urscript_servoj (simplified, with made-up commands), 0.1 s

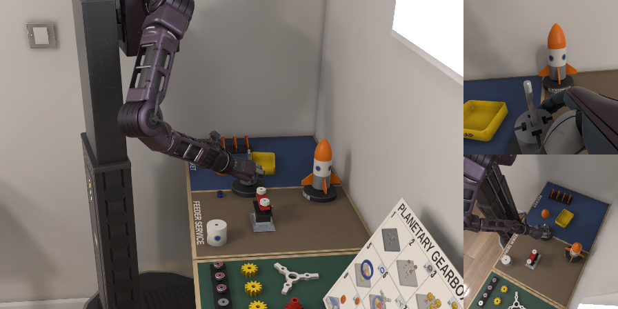R joints -36 33 -17 102 -61 -10 146, 282 -184 62, 37 62 -69, 86 -52 0, 70, tips 12 -2 105, 20 80 106, 5 81 105, -8 34 55, -18 33 50. Torso joints 859. Base. Camera -325 -1613 873, 33 84 -44, 93 -36 1
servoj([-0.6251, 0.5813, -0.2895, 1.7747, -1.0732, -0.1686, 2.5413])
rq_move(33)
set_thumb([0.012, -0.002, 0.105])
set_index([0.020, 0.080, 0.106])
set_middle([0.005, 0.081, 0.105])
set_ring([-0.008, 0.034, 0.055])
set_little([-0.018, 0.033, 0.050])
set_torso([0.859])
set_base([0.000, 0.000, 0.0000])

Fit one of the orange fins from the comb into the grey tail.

servoj([-0.7120, 0.6722, -0.2531, 1.8840, -1.0165, -0.2038, 2.5478])
rq_move(91)
set_thumb([0.012, 0.008, 0.105])
set_index([0.020, 0.069, 0.106])
set_middle([0.005, 0.069, 0.105])
set_little([-0.017, 0.033, 0.050])
set_base([0.000, 0.000, -0.0002])
